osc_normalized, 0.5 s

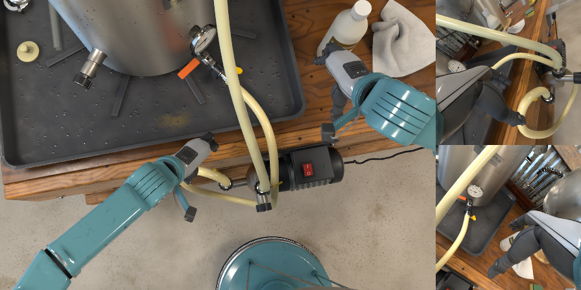R 561 -86 1114, 0 0 -100, 100 0 0, 96, tips 15 -12 123, 21 106 124, 4 106 125. L 493 179 919, -7 -5 -100, -72 70 1, 79, tips 15 0 125, 24 -94 125, 7 -94 125. Camera 373 157 1783, 18 -3 -98, -19 -98 0

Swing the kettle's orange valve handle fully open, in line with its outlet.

[0.000, 0.000, 0.000, 0.000, 0.000, 0.000, -1.00, 0.000, 0.000, 0.000, 0.000, 0.000, 0.000, 0.000, 0.000, 0.000, 0.253, 0.059, 0.037, -0.241, 0.128, 0.487, -0.66, 0.000, 0.000, 0.000, 0.000, 0.000, 0.000, 0.000, 0.000, 0.000]
